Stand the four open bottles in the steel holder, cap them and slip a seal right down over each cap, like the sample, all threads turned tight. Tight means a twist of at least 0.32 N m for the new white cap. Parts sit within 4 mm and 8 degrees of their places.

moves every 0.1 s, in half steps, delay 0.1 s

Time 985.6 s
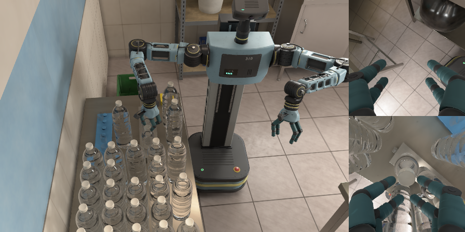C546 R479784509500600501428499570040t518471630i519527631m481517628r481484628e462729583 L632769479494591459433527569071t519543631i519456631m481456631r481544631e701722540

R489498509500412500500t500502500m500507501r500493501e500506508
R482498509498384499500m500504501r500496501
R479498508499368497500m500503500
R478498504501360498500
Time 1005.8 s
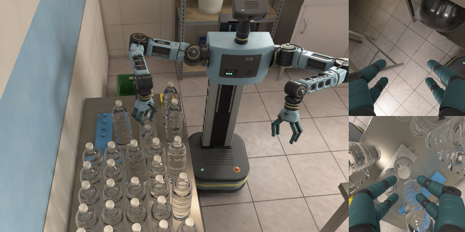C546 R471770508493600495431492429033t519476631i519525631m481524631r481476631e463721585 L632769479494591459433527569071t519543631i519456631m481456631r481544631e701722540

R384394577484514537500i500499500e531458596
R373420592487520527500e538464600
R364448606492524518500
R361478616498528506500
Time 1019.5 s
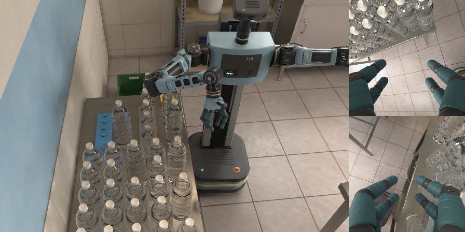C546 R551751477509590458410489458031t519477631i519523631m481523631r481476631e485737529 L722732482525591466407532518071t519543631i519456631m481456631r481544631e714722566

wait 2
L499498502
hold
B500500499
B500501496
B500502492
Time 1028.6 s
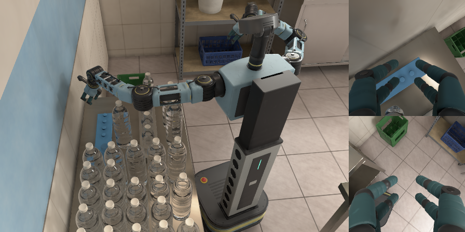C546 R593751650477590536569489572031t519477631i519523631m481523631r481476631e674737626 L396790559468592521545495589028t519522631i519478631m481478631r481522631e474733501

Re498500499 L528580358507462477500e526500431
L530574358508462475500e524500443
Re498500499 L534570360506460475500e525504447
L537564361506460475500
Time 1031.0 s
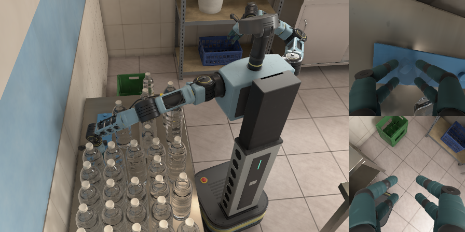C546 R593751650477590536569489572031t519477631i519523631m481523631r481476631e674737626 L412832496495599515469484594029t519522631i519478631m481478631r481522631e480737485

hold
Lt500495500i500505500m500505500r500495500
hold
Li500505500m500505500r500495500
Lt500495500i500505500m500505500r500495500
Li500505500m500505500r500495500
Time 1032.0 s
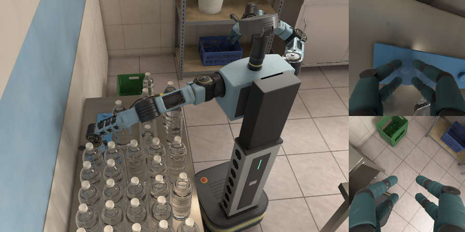C546 R593751650477590536569489572031t519477631i519523631m481523631r481476631e674737626 L412832496495599515469484594017t519517631i519484631m481484631r481516631e480737485

hold
L503490499m500514494
L503478499t499492497
L503454499
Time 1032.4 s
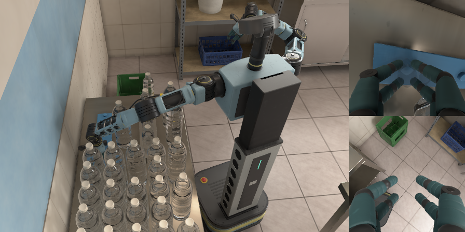C546 R593751650477590536569489572031t519477631i519523631m481523631r481476631e674737626 L412832496495599515469484594012t519514629i519486630m481487630r481514630e480737485

L504426501
L507396511499502504500
L513370525498506508500
L519350540498508514500e553454433
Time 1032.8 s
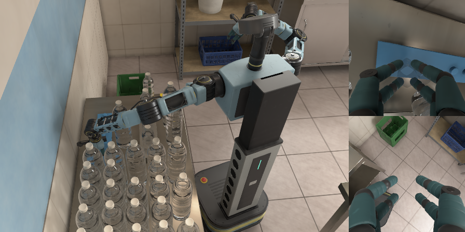C546 R593751650477590536569489572031t519477631i519523631m481523631r481476631e674737626 L413823497495599515469484594012t519514629i519486630m481487630r481514630e483733479

L524338550497512518500
L526336556496512520500
L528336559496512520500
L533338561496514520500
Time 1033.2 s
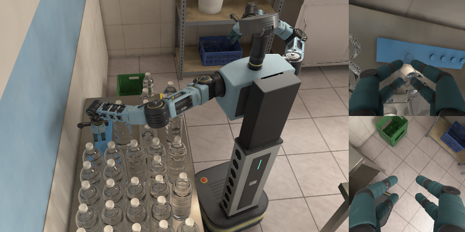C546 R593751650477590536569489572031t519477631i519523631m481523631r481476631e674737626 L416798504487598513476484596012t519514629i519486630m481487630r481514630e492725469

L539340563494516519500
L551346564493518517500
L563352566491520516500
L582364568488526513500e512482495
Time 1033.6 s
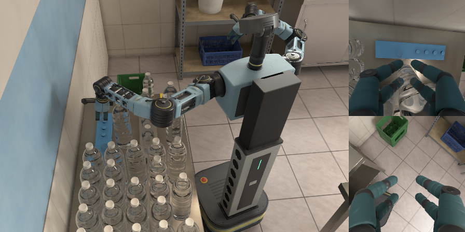C546 R593751650477590536569489572031t519477631i519523631m481523631r481476631e674737626 L421772514477597511485485598012t519514629i519486630m481487630r481514630e497719465

L602382568484530512500
L624412566481534507500
L643446566481536500500
L650486564482534492500
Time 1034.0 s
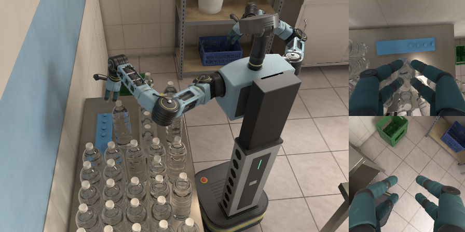C546 R593751650477591536569489572031t519477631i519523631m481523631r481476631e674737626 L435752525471595507501493600012t519514629i519486630m481487630r481514630e499716464

L645522564485530483500
L635554565487524475500
L620578565491518470500
L606592563494512467500
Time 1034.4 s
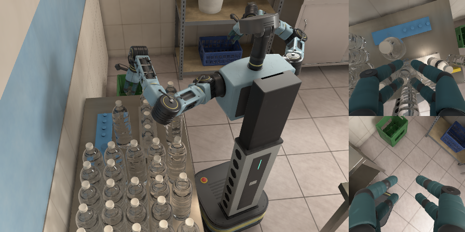C546 R594751650477590536569489572031t519477631i519523631m481523631r481476631e674737626 L458753536477597502518502598012t519514629i519486630m481487630r481514630e499715465

L593596558496508467500e454518538
L575586549499504470500e460520536
L554566534499502477500
L533542521
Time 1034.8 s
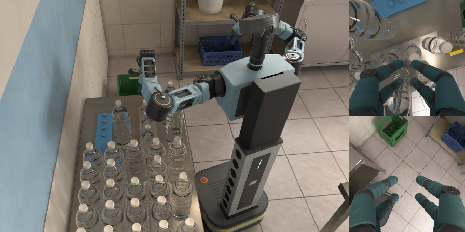C546 R593751650477590536569489572031t519477631i519523631m481523631r481476631e674737626 L473768545493600499523502597012t519514629i519486630m481487630r481514630e492717471

hold
L510508503
hold
hold
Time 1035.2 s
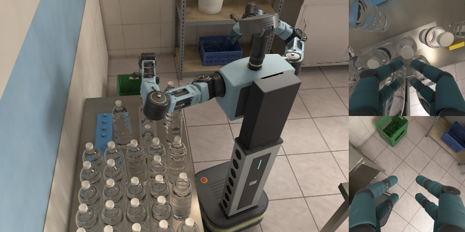C546 R593751650477590536569489572031t519477631i519523631m481523631r481476631e674737626 L477773548499600499523501597012t519514629i519486630m481487630r481514630e490718473

hold
L491504501
L480508504
L468516507503500499500
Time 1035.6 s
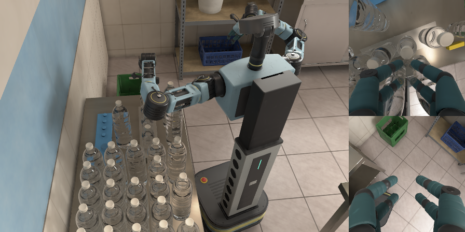C546 R593751650477590536569489572031t519477631i519523631m481523631r481476631e674737626 L477773548500600499524501597012t519514629i519486630m481487630r481514630e490718473

L466520508
L477522505
L489520501
L498516499
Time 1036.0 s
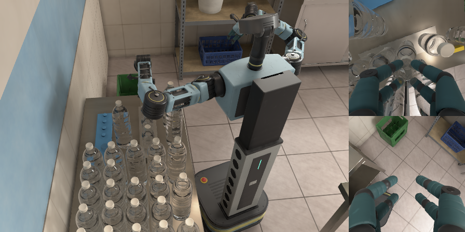C546 R593751650477590536569489572031t519477631i519523631m481523631r481476631e674737626 L472777550501600500524500597012t519514629i519486630m481487630r481514630e488718475

L501514498
L503508499
hold
hold
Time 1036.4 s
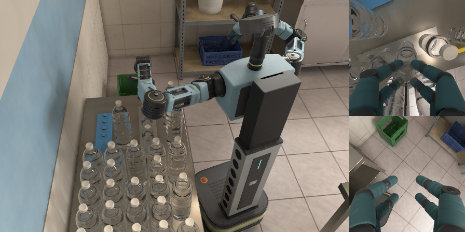C546 R593751650477590536569489572031t519477631i519523631m481523631r481476631e674737626 L471779550500600500524500597012t519514629i519486630m481487630r481514630e488718475

hold
L503510499
L503520499
L503530499
L503532499
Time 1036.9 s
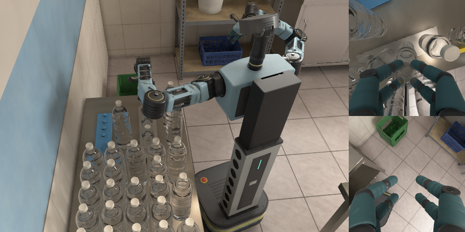C546 R593751650477590536569489572031t519477631i519523631m481523631r481476631e674737626 L471781550500600500524499597012t519514629i519486630m481487630r481514630e488718475

L503532499
L503532499t499492498i501515494m501513495r501484493
L503534499
L500530500
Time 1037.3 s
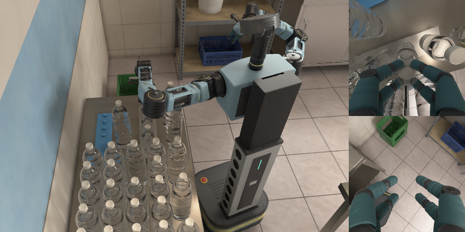C546 R594751650477590536569489572031t519477631i519523631m481523631r481476631e674737626 L472785550500600501523499597011t519514630i519487630m481487630r481514630e488718475

hold
Lt500492497m500514494r500485494
L501508498
L501500498
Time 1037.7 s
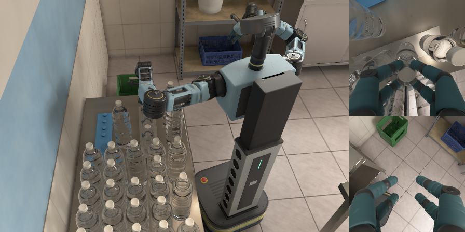C546 R594751650477590536569489572031t519477631i519523631m481523631r481476631e674737626 L472786550499600501523499597011t519514630i519487630m481487630r481513630e487718476

L501498498
hold
hold
hold
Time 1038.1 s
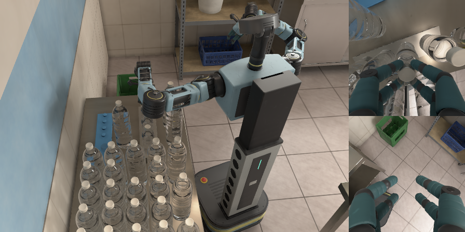C546 R593751650477590536569489572031t519477631i519523631m481523631r481476631e674737626 L471786550500600501524500597011t520514630i519487630m481487630r481513630e488718476

hold
hold
Lt499496498i500508497m500507497r500492497
L503498499t499500500i500501500m500499500r500499500
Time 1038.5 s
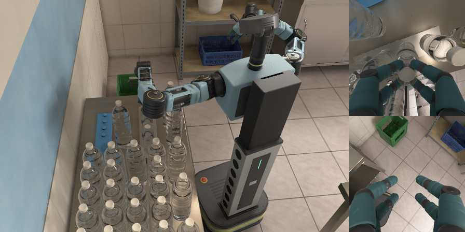C546 R593751650477590536569489572031t519477631i519523631m481523631r481476631e674737626 L471786550500600501524500597011t520514630i519486630m481487630r481514630e488718475

Lt500502500i500498500m500498500r500502500
L503496499t500504500i500496500m500496500r500504500
L503484499t500507500i500493500m500493500r500508500
L500468500502500501500t499509501i500492501m500491501r500509501
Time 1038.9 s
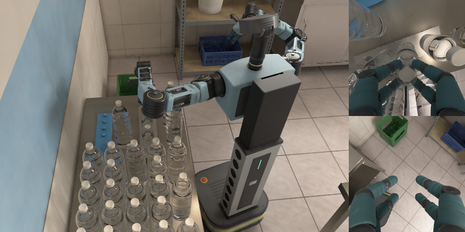C546 R593751650477590536569489572031t519477631i519523631m481523631r481476631e674737626 L471785550500600500524500597017t520517630i519483630m481484630r481517630e488718475

L492442504502498507500i500492500m500492501
L478424510506492514500t499503501i500496501m500496501r500503501e501506496
L443412516511482531500i500499500r500501500
L405412514518472541500
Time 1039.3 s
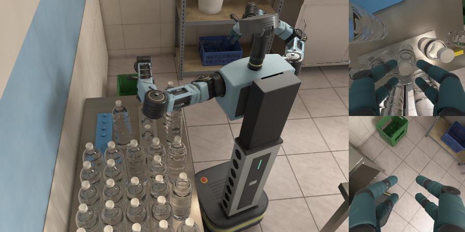C546 R593751650477590536569489572031t519477631i519523631m481523631r481476631e674737626 L469776551496600502521499598032t519524631i519476631m481476631r481524631e488718475

L374420494522470538500
L358428466519470527500
L350438438517474514500
L349450419514478502500
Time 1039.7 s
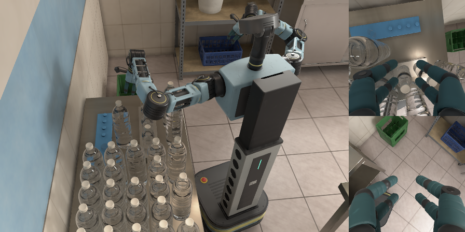C546 R593751650477590536569489572031t519477631i519523631m481523631r481476631e674737626 L449764550476597510506491599031t518524631i519476631m481476631r481524631e490718473

L357480407512480495500
L368516400512480489500
L392560403511480487500
L416594407509480484500
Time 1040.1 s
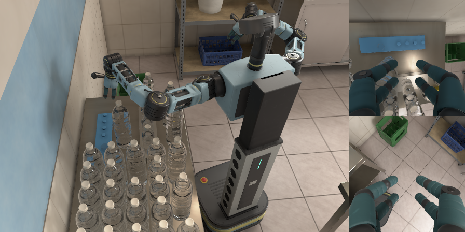C546 R593751650477590536569489572031t519477631i519523631m481523631r481476631e674737626 L426761536479597515495484598031t518524631i519476631m481476631r481524631e490718472

L442620417505482483500
L463632425505482483500
L477640434503484484500
L488642439503486484500
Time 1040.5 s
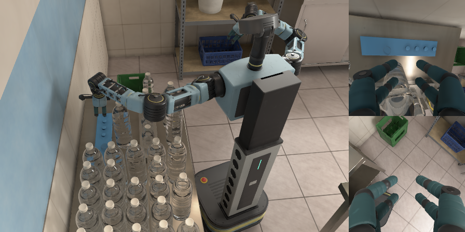C546 R593751650477590536569489572031t519477631i519523631m481523631r481476631e674737626 L416780523488598518483480597031t518524631i519476631m481476631r481524631e489720473

L495640444503488484500
L499638449503488484500
L502634453500490485500
L504624459500490487500
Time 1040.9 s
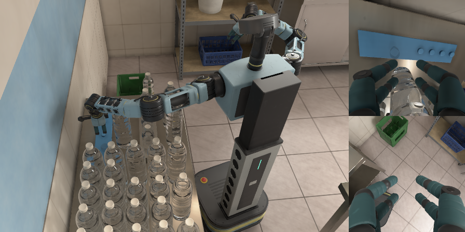C546 R593751650477590536569489572031t519477631i519523631m481523631r481476631e674737626 L415803514496598519474480595031t518524631i519476631m481476631r481524631e486725476

L506598468501492490500
L505570477500494494500
L505538485
hold
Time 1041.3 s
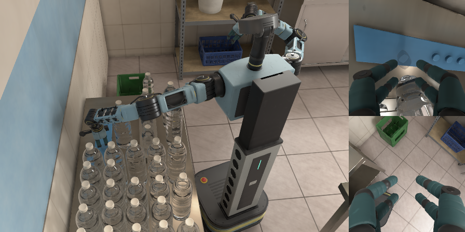C546 R593751650477590536569489572031t519477631i519523631m481523631r481476631e674737626 L416818510501598520469482593031t518524631i519476631m481476631r481524631e482730482

hold
hold
hold
L501512504500496500500
L501526509500492500500
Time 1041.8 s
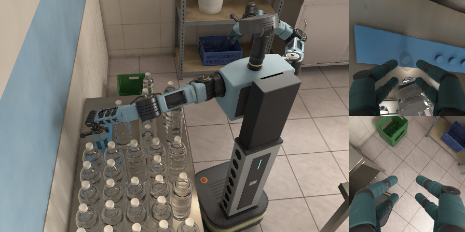C546 R593751650477590536569489572031t519477631i519523631m481523631r481476631e674737626 L416821509501598519469482593031t518524631i519476631m481476631r481524631e481731483

L501542511500490500500
L501550509
L502550507
L501542503499498502500
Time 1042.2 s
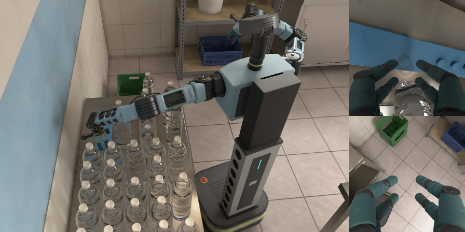C546 R593751650477590536569489572031t519477631i519523631m481523631r481476631e674737626 L416826510501598519465482592031t518524631i519476631m481476631r481524631e479733486

L502526501
hold
hold
hold
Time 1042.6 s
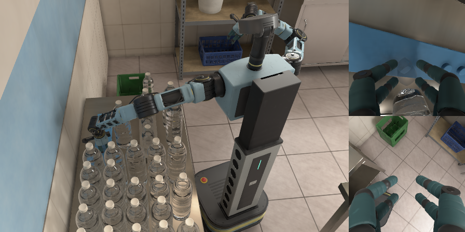C546 R593751650477590536569489572031t519477631i519523631m481523631r481476631e674737626 L416832511500598519464482592031t518524631i519476631m481476631r481524631e478735489

hold
Lt500495500i500504500m500505500r500495500
hold
Li500504500r500495500
L503498499t500495500i500504500m500505500r500495500
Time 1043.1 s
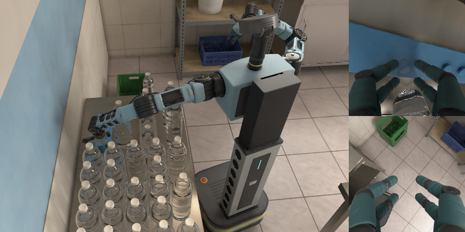C546 R593751650477590536569489572031t519477631i519523631m481523631r481476631e674737626 L416832511500598519464482592024t518520631i519479631m481480631r481520631e478735489

Lt500495500i500504500m500505500r500495500
Li500504500m500505500r500495500
Lt500501500i500504500m500499500r500495500
Lt500498499i500503499m500504499r500496499
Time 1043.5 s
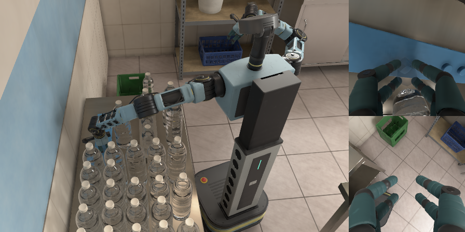C546 R593751650477590536569489572031t519477631i519523631m481523631r481476631e674737626 L416832511500598519464482592017t518516631i519482631m481483631r481516631e478735489

Lt500493497i500509497m500511496r500490496
Lt500488496i500515494m500518493r500484493
L503490499t500489495i500516493m500518492r500483492
L503476499t500490496m500516493r500485493
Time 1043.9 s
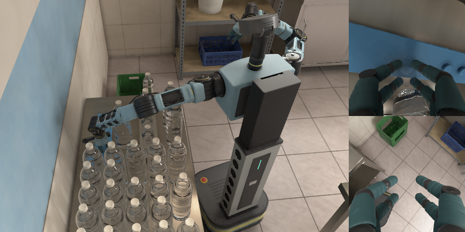C546 R593751650477590536569489572031t519477631i519523631m481523631r481476631e674737626 L416832511500598519464482592012t519513630i519485630m481486630r481513630e478735489

L502448501
L501416504t499492497
L495388522501498503500e525472453
L487366548503498509500
